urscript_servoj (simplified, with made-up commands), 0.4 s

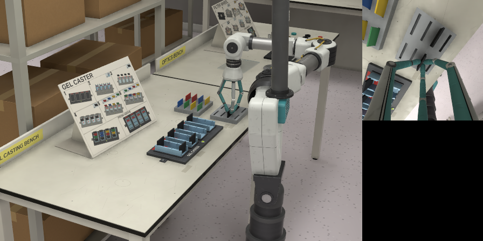R joints 84 119 -78 116 -85 90 9, 243 -540 942, 0 0 -100, -98 20 0, 6, tips 0 -13 200, 8 5 200, -5 3 200. Torso joints 311. Base. Camera -172 1802 1953, 24 -88 -41, -96 -27 1
servoj([1.4597, 2.0735, -1.3698, 2.0246, -1.4781, 1.5717, 0.1578])
rq_move(247)
set_thumb([0.000, -0.013, 0.200])
set_index([0.008, 0.005, 0.200])
set_middle([-0.005, 0.003, 0.200])
set_torso([0.311])
set_base([0.000, 0.000, 0.0000])

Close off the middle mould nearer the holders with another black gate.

rq_move(197)
set_thumb([0.000, 0.017, 0.186])
set_index([-0.027, -0.015, 0.180])
set_middle([0.028, -0.016, 0.180])
set_base([0.000, 0.000, 0.0001])
